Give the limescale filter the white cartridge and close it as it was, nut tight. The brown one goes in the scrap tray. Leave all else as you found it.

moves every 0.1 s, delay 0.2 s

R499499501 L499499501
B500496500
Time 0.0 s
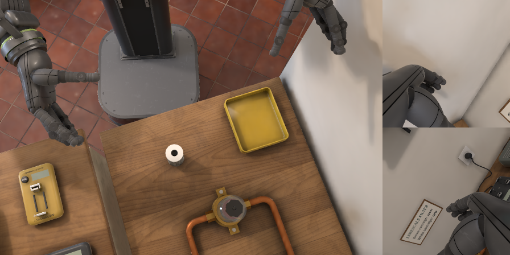C575 R457630292594503465466535413081t513490603i518589604m503590605r489590602l476588586e356650330 L541629316504550414400500496081t513510603i518411604m503411605r489410602l476412586e558597412

B500486500
B501472500
B502459500
R492500501 B502449500
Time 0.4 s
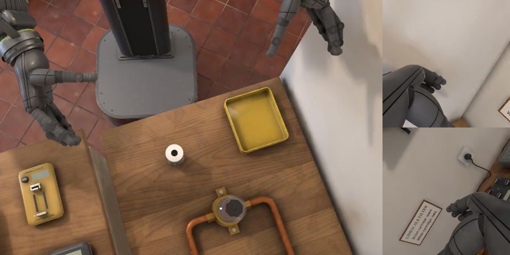C575 R455630292594503465466535413081t513490603i518589604m503590605r489590602l476588586e354650330 L538630316503550414400499496081t513510603i518411604m503411605r489410602l476412586e556597412

B501442500
B501440499
B502442499
B502448500
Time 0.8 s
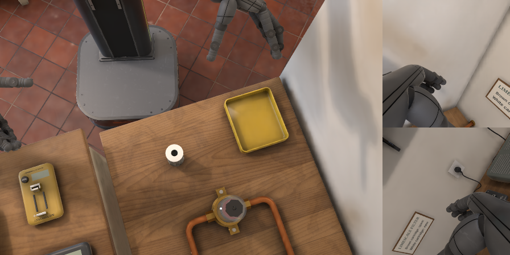C575 R429630290594502465466535413081t513490603i518589604m503590605r489590602l476588586e332650328 L513629314504550414400500496081t513510603i518411604m503411605r489410602l476412586e534596410

B501457500
B501468500
B501482500
hold
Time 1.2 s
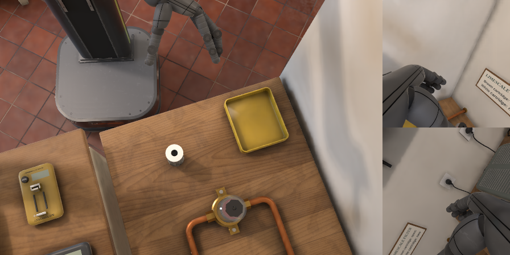C575 R408630288594502465466535413081t513490603i518589604m503590605r489590602l476588586e310650326 L491629312504550414400500496081t513510603i518411604m503411605r489410602l476412586e512597409

hold
hold
hold
hold
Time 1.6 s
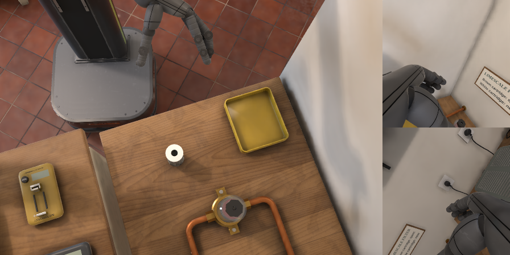C575 R407630288594503465466535413081t513490603i518589604m503590605r489590602l476588586e306650326 L491630312503550414400500496081t513510603i518411604m503411605r489410602l476412586e508597408

hold
hold
hold
hold
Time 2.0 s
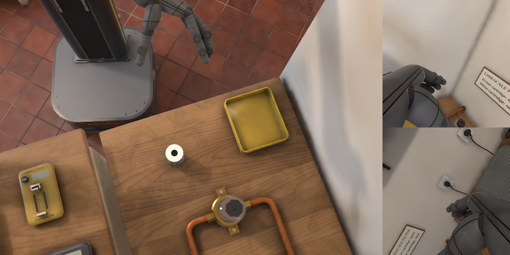C575 R406630288594502465466535413081t513490603i518589604m503590605r489590602l476588586e306650326 L490629312504550414400500496081t513510603i518411604m503411605r489410602l476412586e508597408

Lr500501500
Li501500500r500515501l500505502
Li502500500m501500500r500540492l502528506
Lm502500500r502552467l506550491
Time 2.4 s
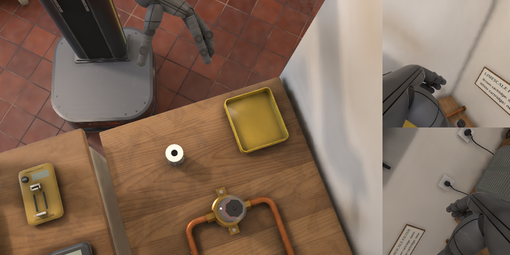C575 R406630288594503465466535413081t513490603i518589604m503590605r489590602l476588586e306650326 L490629312504550414400500496081t513510603i518411604m503411605r489411602l476412586e508597408

Lr502537454l506547466
Lr502514468l502524462
Ll501504477
Lr500500498l501498491
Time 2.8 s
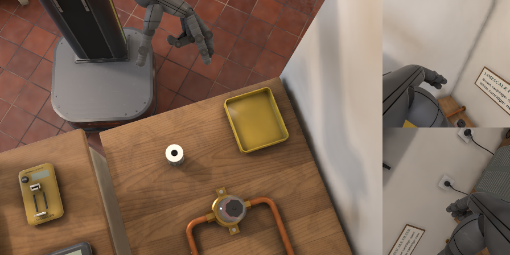C575 R406630288594503465466535413081t513490603i518589604m503590605r489590602l476588586e306650326 L490629312504550414400500496081t513510603i520411604m505411605r491467564l481468566e508597408

Lr500500496
L500501502500500502500
L503507502501499508500r500500498l500500499e503504502
L506516504503497518500e507509506
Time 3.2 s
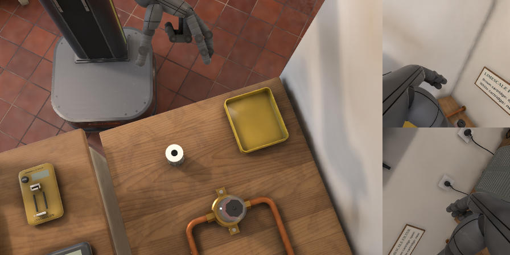C575 R406630288594503465466535413081t513490603i518589604m503590605r489590602l476588586e306650326 L490629312504550414400500496081t513511603i520411604m505411605r492467557l482467551e508597408

L507526505504495531500e510515510
L504533506504494544500e515523513
L498537504503493556500e519531514
L489535501501492568500e522538514
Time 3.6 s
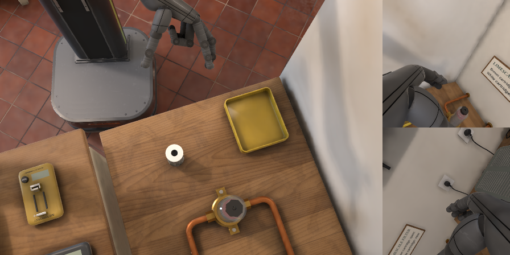C575 R406630288594503465466535413081t513490603i518589604m503590605r489590602l476588586e306650326 L492636313494553415403477492081t513511603i520411604m505411605r492467556l482467550e510600410

L480528496499490579500e523544511
L473514489497488588500e524550506
L473497480496485594500e524554500
L480482471496482598500
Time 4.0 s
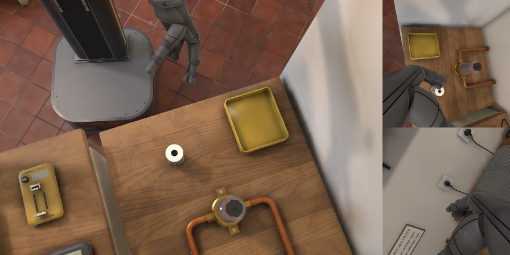C575 R406630288594503465466535413081t513490603i518589604m503590605r489590602l476588586e306650326 L487646312466536413449415485081t513511603i520411604m505411605r492467556l482467550e516611415

L493473462498479599500
L509473455502476597500
L523480450507474592500
L532494447513473585500e511541467
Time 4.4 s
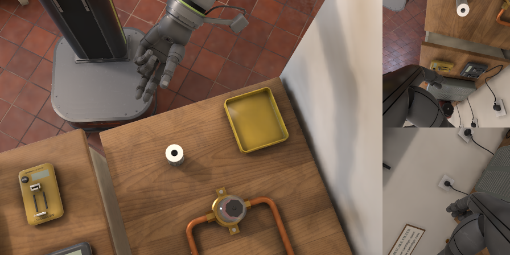C575 R406630288594503465466535413081t513490603i518589604m503590605r489590602l476588586e306650326 L481640302471491405557418490081t513511603i520411604m505411605r492467556l482467550e524629414

L535509447518473576500
L532522450521475567500
L527531456522477556500
L520535464522480545500
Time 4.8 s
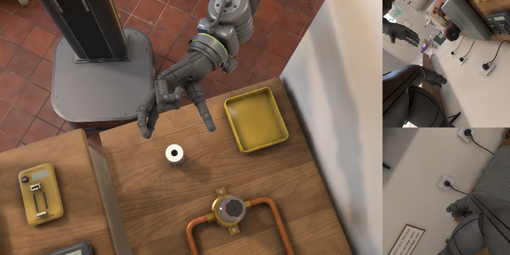C575 R407630288594503465466535413081t513490603i518589604m503590605r489590602l476588586e306650326 L493638284510497401599500510081t513511603i520411604m505411605r492467556l482467550e528642404

L514533473520484535500
L508527482516488525500
L504518489511492516500
L501510495
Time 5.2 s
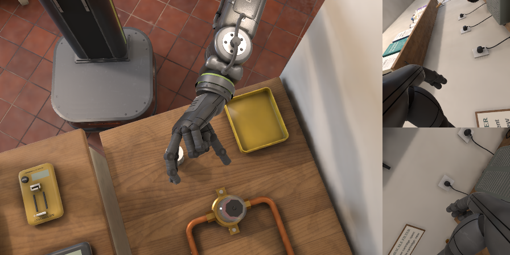C575 R406630288594503465466535413081t513490603i518589604m503590605r489590602l476588586e306650326 L501651272525530408583543536081t513511603i520411604m505411605r492467556l482467550e528647394

hold
hold
hold
hold
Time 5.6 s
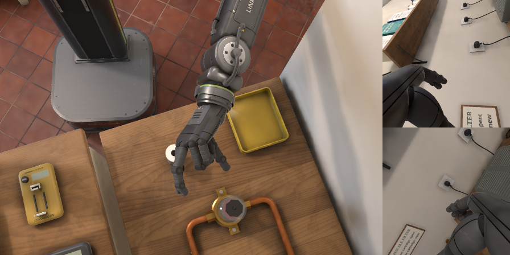C575 R406630288594503465466535413081t513490603i518589604m503590605r489590602l476588586e306650326 L502655270526539412576549544081t513511603i520411604m505411605r492467556l482467550e528648391

hold
hold
L498498502
L497498503
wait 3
L499499501
L502500499501499501500
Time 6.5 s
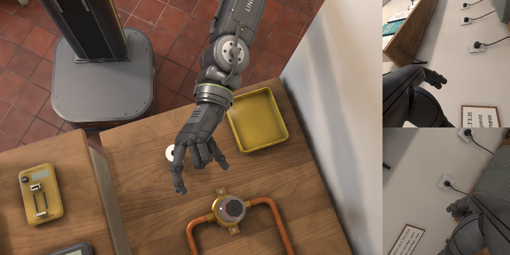C575 R406630288594503465466535413081t513490603i518589604m503590605r489590602l476588586e306650326 L502654271526539412576549544081t513511603i520411604m505411605r492467556l482467550e528648391

L510503494503495503500
L522510486507490505500
L535520478512484508500
L546530473518479511500
L551541473525476513500
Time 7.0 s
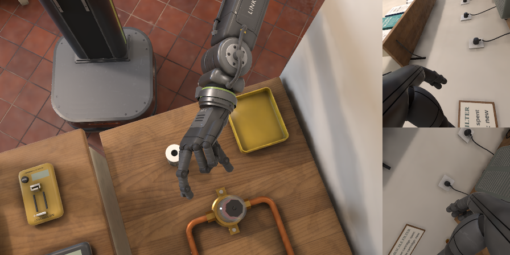C575 R406630288594503465466535413081t513490603i518589604m503590605r489590602l476588586e306650326 L505656269529542414572549549081t513511603i520411604m505411605r492467556l482467550e528648390

L549548477531476515500
Re500500499 L539552484537479516500e488496456
Re499500500 L525549492540485518500e486491454
Re499500500 L509539498540492519500e483487454
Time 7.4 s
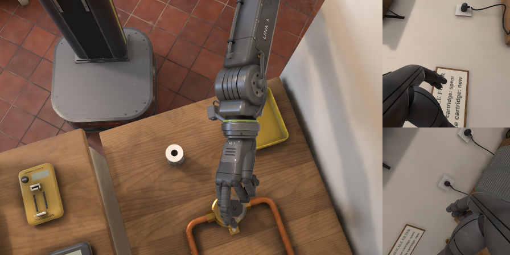C575 R407630288594503465466535413081t513490603i518589604m503590605r489590602l476588586e306650326 L522669260540566436550542575081t513511603i520411604m505411605r492467556l482467550e526650380

Re499500500 L494524502536499521500e481485456
L482508504530504521500e480483460
L476494505523508521500e481482465
L476485504517509519500e482486471
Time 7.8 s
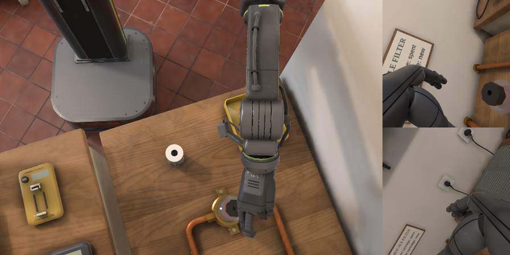C575 R406630288594503465466535413081t513490603i518589604m503590605r489590602l476588586e305650326 L527685260528593477533513593081t513511603i520411604m505411605r492467556l482467550e522646365

L479482503511509515500e485488476
L484485502506507510500e489491484
L490491502503504506500
hold
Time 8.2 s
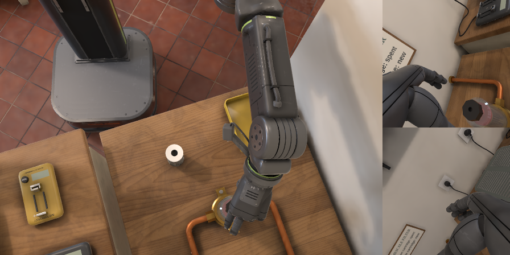C575 R406630288594503465466535413081t513490603i518589604m503590605r489590602l476588586e306650326 L519683261505600498541500591081t513511603i520411604m505411605r492467556l482467550e516641356

L498498501
hold
hold
hold
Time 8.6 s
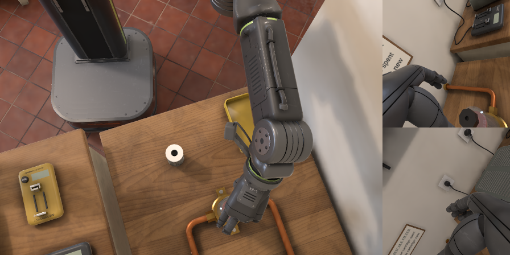C575 R406630288594503465466535413081t513490603i518589604m503590605r489590602l476588586e306650326 L517681261500600500544500590081t513511603i520411604m505411605r492467556l482467550e515640354

L500509501t500496501i500507501m500504500
L501520500t500490501i500513501m500510500
L502531499t500489501i500514501m500512500
L503535498t500487500i500511500m500512500
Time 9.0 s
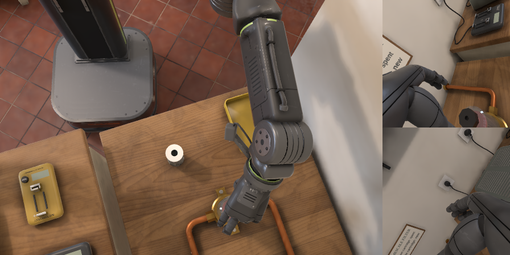C575 R406630288594503465466535413081t513490603i518589604m503590605r489590602l476588586e306650326 L517682261500600500544500590081t513508604i520416605m505413605r492467556l482467550e515640354

L503534498t500488500i500509500m500512500
L503530498499499499500t500495500i500504500m500505500
L501523499t500495500i500503500m500505500
L500516500t500496500m500502500r500500499
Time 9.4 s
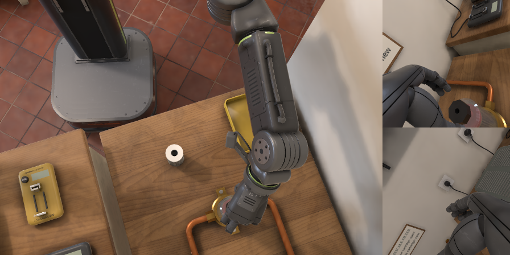C575 R407630288594503465466535413081t513490603i518589604m503590605r489590602l476588586e306650326 L519693260500600500544500590050t513493605i520431606m505429605r492467556l482467550e514645352

L500509500t501485498i500507499m500507498r500500498l500500498
L499505501t500497500i500504500m500504500r500499500l500501500
L499502501t500497500i500505500m500504500l500500501
Lt499503500i500504500m500504501r500500501l500500501
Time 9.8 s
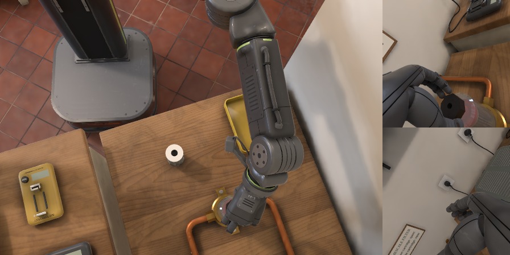C575 R406630288594503465466535413081t513490603i518589604m503590605r489590602l476588586e306650326 L519699259500600500543500590036t513483604i520436605m505434604r492467555l482467549e514648352

Li500505500m500504500
Li501500500m500505500
Lt500497500i500502500m500501500
Lt501484497i499508498m500507498r500500498l500500498
Lt502473493i498514497m500512496r500500497l501500498
Lt502474492i498514496m500513495l501500498
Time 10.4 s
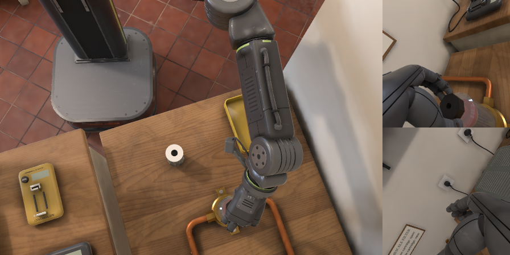C575 R406630288594503465466535413081t513490603i518589604m503590605r489590602l476588586e305650326 L519700259500600500543500590034t512486604i520439606m505439605r492466556l482467550e514648351

Lt502474492i498515496m499514495r500500498l501499498
Lt501479494i499513497m499512496r500500498
Lr500500498l500500498
Lr500500498l500500498
Lr500500498
hold
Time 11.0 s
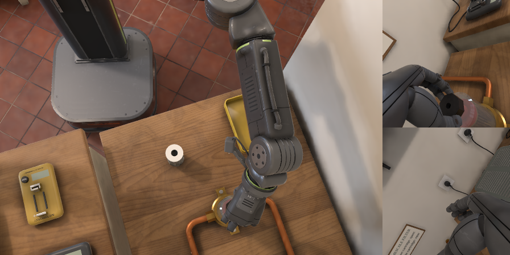C575 R406630288594503465466535413081t513490603i518589604m503590605r489590602l476588586e306650326 L519700259500600500543500590029t513482604i521440605m504440605r492466551l482467546e514648351

Lr500500498l500500498
L500499502500489500500
Re500501500 L500499502500472500500e508487512
L500499502500456500500
L499499502499448500500t501476492i497514496m500513495r500499499l500499500
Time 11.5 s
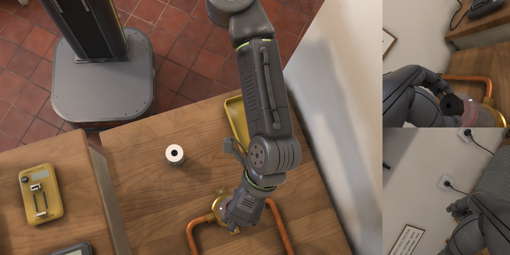C575 R406630288594503465466535413081t513490603i518589604m503590605r489590602l476588586e306650326 L519700259500600500537500593029t513482604i521440605m505440605r492467549l482467544e514648352

L499499502499445500500t502473491i497516495m500515495
L499499502499444500500t503470489i497517495m500516494
L500499502499443500500r499499499l500499499
L500499502499443499500t503472490e482488478
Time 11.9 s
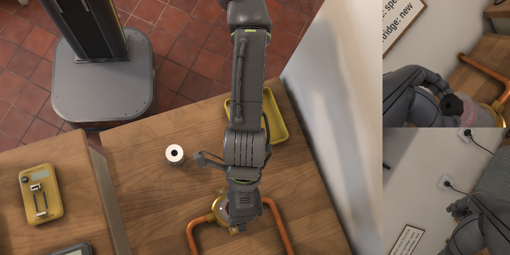C575 R406630288594503465466535413081t513490603i518589604m503590605r489590602l476588586e305650326 L519700259500600501481499598028t512481604i521440605m505439605r492466548l482466543e517642356

L501499501499454499500t501486497i499508498m500508498r500499500
L502499501499471499500t499500500i499500500m499500500r501501501l500501501
L502499501500491499500t500501500i500499500m500499500
L502499501500506499500t500501500i500498500m500498500
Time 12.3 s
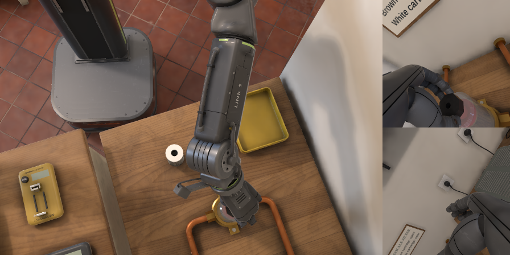C575 R406630288594503465466535413081t513490603i518589604m503590605r489590602l476588586e306650326 L519700259499600500430500572029t512482604i521440605m505439605r492465547l482465543e513638351

L502499500500515499500t500501500i500498500m500498500
L502499497500519500500t499501500i500497500m500496500
L502499495500521500500t499507500i500492500m500491500r499500503l500500501
L503498494500522500500t500511499i499489500m500490500l501502503
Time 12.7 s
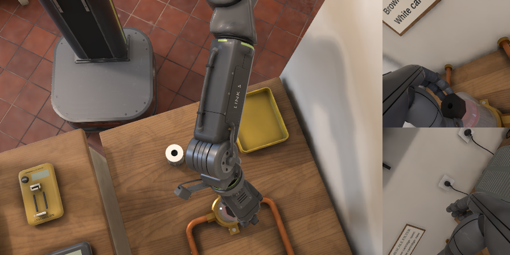C575 R406630288594503465466535413081t513490603i518589604m503590605r489590602l476588586e306650326 L520700259500600500434500575036t512486604i521438605m505437605r492466548l481466544e512638351

L502498493500522500500t501510499r500501503l501501504
L501498492499521500500t501505500r500499503e498502497
L500498494499517500500t500500501r500500503l500500502e498502498
Lr500499503
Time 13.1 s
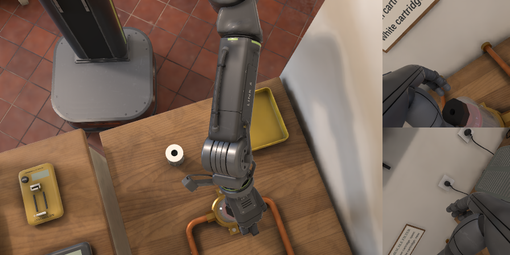C575 R406630288594503465466535413081t513490603i518589604m503590605r489590602l476588586e306650326 L521700257500600501454499589057t512497604i520427605m505427605r492467552l482467547e513639352

Lt500496500r500500502l500500501
Lt500495500l500500502
Lt500494500
Lt499493500
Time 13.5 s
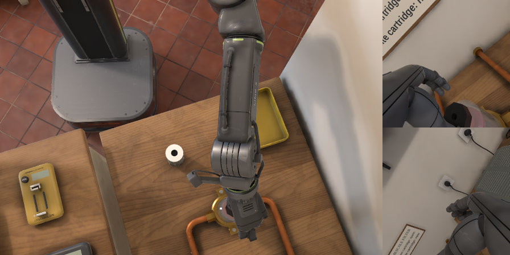C575 R406630288594503465466535413081t513490603i518589604m503590605r489590602l476588586e306650326 L521699255500600500465500594060t513499604i520426605m505426605r492466555l482467549e513640351

L498499499t499492500
L494499496t499492500
L491499491t499491500
L491498487t500490501
L495498483t502489501
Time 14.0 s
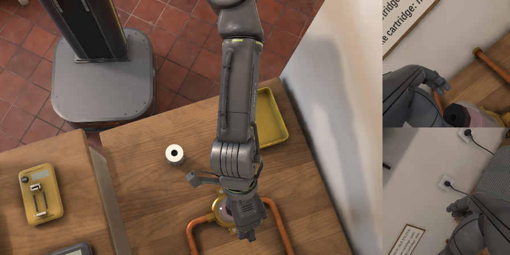C575 R406629288594503465466535413081t513490603i518589604m503590605r489590602l476588586e306650326 L520699255500600500465500594060t511499604i520426605m505426605r492466555l482467550e513640351

L501499483t501486501
L508499485t499484500
L514499492t496484500
L518499498t494489499
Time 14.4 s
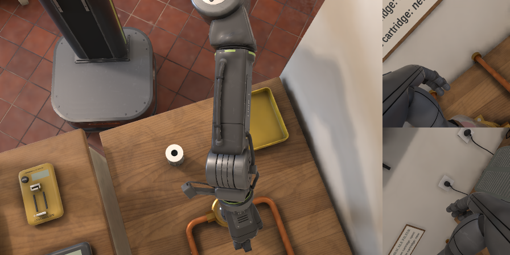C575 R406630288594503465466535413081t513490603i518589604m503590605r489590602l476588586e306650326 L518699249500600500465500594059t517498605i520426605m505426605r492466555l482467550e509641346

L518499506t492495499
L516500511t492501500
L511500516t492506500
L505500518t494510501
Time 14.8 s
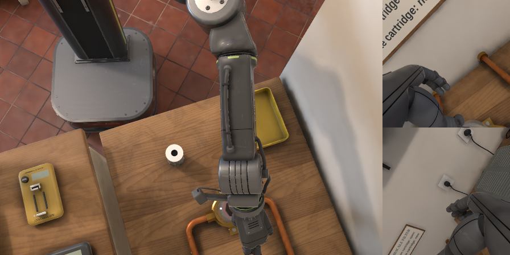C575 R406630288594503465466535413081t513490603i518589604m503590605r489590602l476588586e306650326 L524699248500600500465500594043t515482604i520426605m505426605r492466555l482467550e508642344

L497500518t496514501
L491500516t499516501
L485500512t503517500
L481499506t505514500e500493500
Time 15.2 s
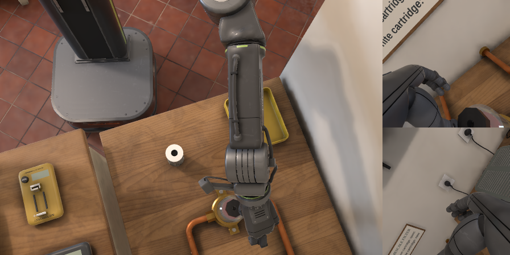C575 R407630288594503465466535413081t513490603i518589604m503590605r489590602l476588586e306650326 L526699253500600500465500594046t506485604i520426605m505426605r492466555l482467550e512642349

L481499499t507510499e495494494
L483498493t509504500e491496488
L488499488t507499500e488500485
L494499486500500500500t506496501e487504483
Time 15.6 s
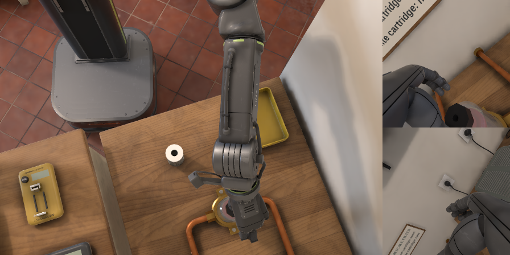C575 R406630288594503465466535413081t513490603i518589604m503590605r489590602l476588586e305650326 L520699254500600500465500594064t510503603i520426605m505426605r492466555l482467550e513640351

L501499485t504494501
L507499487t501492501
L513499491t498490500
L516499497t495489500
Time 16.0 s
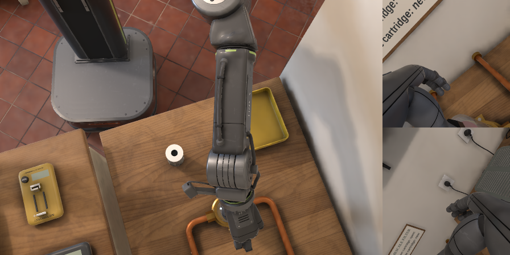C575 R406630288594503465466535413081t513490603i518589604m503590605r489590602l476588586e306650326 L519699250500600500465500594065t518504604i520426605m505426605r492466555l482467550e509640346

L518499504t493490500
L518500511t489492500
L515500516t486497500
L509500520t484504501
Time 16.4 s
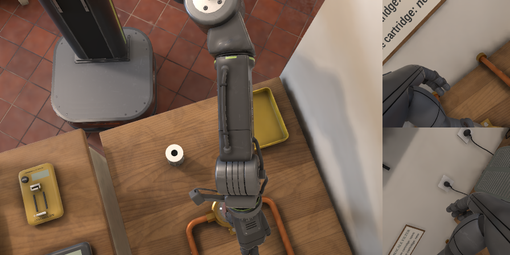C575 R406630288594503465466535413081t513490603i518589604m503590605r489590602l476588586e305650326 L522699248500600500465500594051t525490604i520426605m505426605r492466555l482467550e507642344

L500501520t485512501
L493501518t489518501
L485501513t496520500
L481500506t502516500
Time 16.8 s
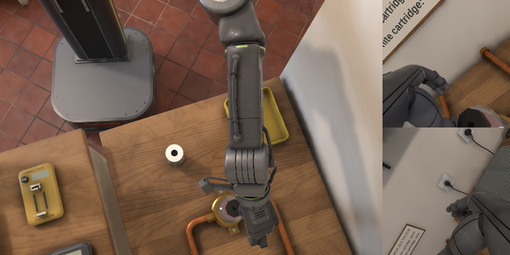C575 R407630288594503465466535413081t513490603i518589604m503590605r489590602l476588586e306650326 L526699253500600500465500594044t506483603i520426605m505426605r492466555l482467550e511641349

L482499499t505509500
L484499493t506504500
L489499488t506500500
L494498485t507497501
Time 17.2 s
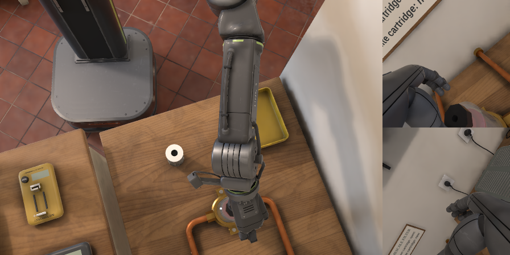C575 R406630288594503465466535413081t513490603i518589604m503590605r489590602l476588586e305650326 L520699254500600500465500594064t506503603i520426605m505426605r492466555l482467550e513640351

L501498484t507494501
L507499486t504490501
L513499491t500489501
L517499497t496489500
